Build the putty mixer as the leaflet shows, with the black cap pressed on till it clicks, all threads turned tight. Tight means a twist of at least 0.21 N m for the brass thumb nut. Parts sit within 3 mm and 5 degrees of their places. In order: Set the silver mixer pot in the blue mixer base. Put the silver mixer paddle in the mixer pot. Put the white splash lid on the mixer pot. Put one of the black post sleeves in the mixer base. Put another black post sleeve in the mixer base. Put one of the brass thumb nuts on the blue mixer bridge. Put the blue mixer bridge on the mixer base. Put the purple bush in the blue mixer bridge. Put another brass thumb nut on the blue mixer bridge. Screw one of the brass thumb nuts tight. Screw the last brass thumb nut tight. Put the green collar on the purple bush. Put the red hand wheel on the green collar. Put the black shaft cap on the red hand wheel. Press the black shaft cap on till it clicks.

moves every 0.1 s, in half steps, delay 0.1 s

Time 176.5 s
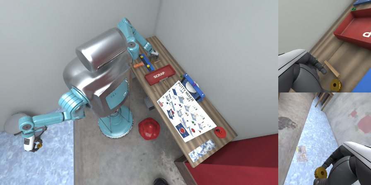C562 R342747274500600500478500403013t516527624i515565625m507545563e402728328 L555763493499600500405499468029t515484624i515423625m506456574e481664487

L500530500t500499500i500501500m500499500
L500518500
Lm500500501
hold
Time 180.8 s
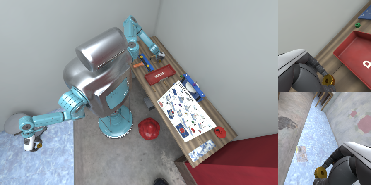C562 R343747274500600500478500403013t516527624i515565625m507545563e402728328 L571751479499600500410499457013t516472624i515434625m506455563e493660489

L575462431500486500500
L575462431500484500500
L575460431500484500500e591510479
L576460432500484500500e591508473
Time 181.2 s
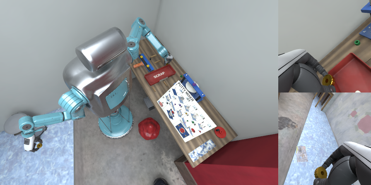C562 R343747275500600501478500403013t516527624i515565625m507545563e402728328 L587743464499600500415499447013t516472624i515434625m506455563e510662487

Rt500515496 L575462433500484500500
L573462432500484500500
L575460431500486500500
L575460431500486500500
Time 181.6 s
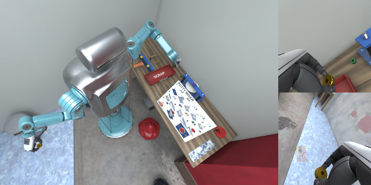C562 R343747275500600501478500403013t515527624i515565625m507545563e402728328 L602735450499600500422499438013t516472624i515434625m506455563e530662480

L573462432501484499500
L572466433500484497500
L566476439499486499500
L553490451500490500500
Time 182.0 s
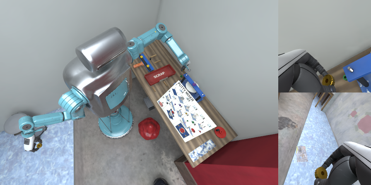C562 R342747274500600501478500403013t514527624i515565625m507545563e402728328 L618727436500600500429500429013t516472624i515434625m506455563e549657467

L537502464500494500500
Rt503515497 L519506482
hold
hold
